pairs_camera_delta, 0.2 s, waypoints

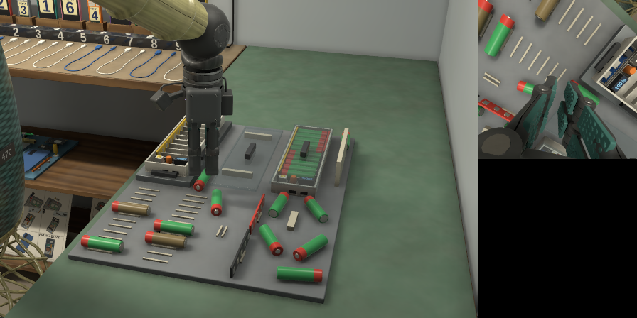R -62 6 1024, -2 89 45, -9 -45 89, 14. Camera 541, 1 -90 -44

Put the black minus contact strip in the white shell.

position x=+14 y=+17 z=-33 rotation rx=-0.1 ry=-16.1 rz=-8.4
